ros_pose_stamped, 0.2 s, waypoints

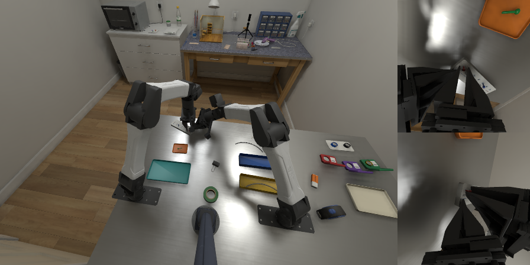R 436 124 21, 4 81 -58, -18 58 80, 0. L 416 144 31, 6 2 -100, -18 98 1, 16. Camera -85 12 640, 62 10 -78, 15 -99 0
right_pose: {position: {x: 0.4360, y: 0.1238, z: 0.0213}, orientation: {x: -0.069, y: 0.887, z: 0.454, w: 0.058}}
right_gripper: {position: 0.0000}
left_pose: {position: {x: 0.4163, y: 0.1443, z: 0.0310}, orientation: {x: -0.091, y: 0.995, z: 0.008, w: 0.029}}
left_gripper: {position: 0.0161}

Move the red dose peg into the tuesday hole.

right_pose: {position: {x: 0.4361, y: 0.1238, z: 0.0214}, orientation: {x: -0.070, y: 0.885, z: 0.457, w: 0.059}}
left_pose: {position: {x: 0.4175, y: 0.1430, z: 0.0302}, orientation: {x: -0.091, y: 0.995, z: 0.008, w: 0.029}}
